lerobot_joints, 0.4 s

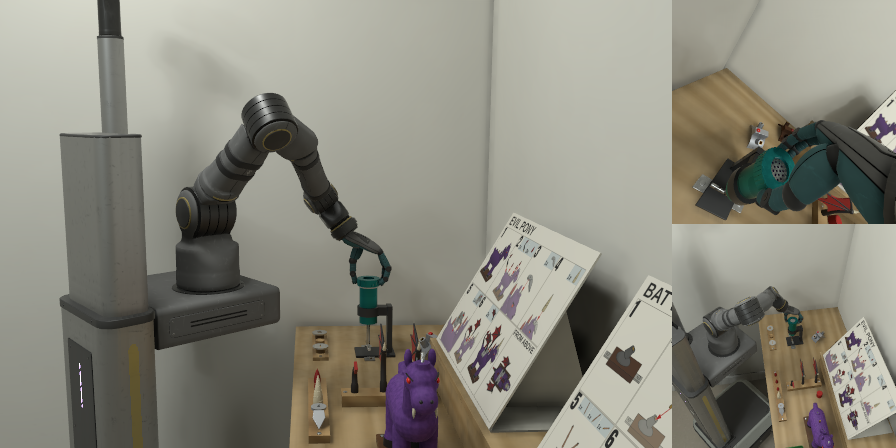R joints 91 45 84 140 75 -60 -70, 399 -126 175, 0 0 -100, 67 -75 1, 47, tips 12 9 105, 20 69 106, 5 69 106. Torso joints 577. Base. Camera -657 -1263 540, 64 76 -15, 76 -64 0
{"j1.pos": 91.1, "j2.pos": 45.5, "j3.pos": 84.4, "j4.pos": 139.8, "j5.pos": 75.0, "j6.pos": -59.7, "j7.pos": -69.9, "grip.pos": 59, "thumb_x.pos": 12.4, "thumb_y.pos": 8.8, "thumb_z.pos": 104.6, "index_x.pos": 20.4, "index_y.pos": 68.9, "index_z.pos": 105.6, "middle_x.pos": 5.1, "middle_y.pos": 68.9, "middle_z.pos": 105.7, "t1.pos": 577.2, "forward.pos": 0.0, "left.pos": 0.0, "turn_left.pos": 0.0}

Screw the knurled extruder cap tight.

{"j1.pos": 77.0, "j2.pos": 46.0, "j3.pos": 78.7, "j4.pos": 132.0, "j5.pos": 86.4, "j6.pos": -75.1, "j7.pos": -51.1, "grip.pos": 38, "thumb_x.pos": 13.2, "thumb_y.pos": 22.1, "thumb_z.pos": 103.6, "index_x.pos": 19.8, "index_y.pos": 61.7, "index_z.pos": 104.6, "middle_x.pos": 5.2, "middle_y.pos": 61.1, "middle_z.pos": 103.8, "t1.pos": 577.8, "forward.pos": 0.1, "left.pos": -0.1, "turn_left.pos": 0.0}
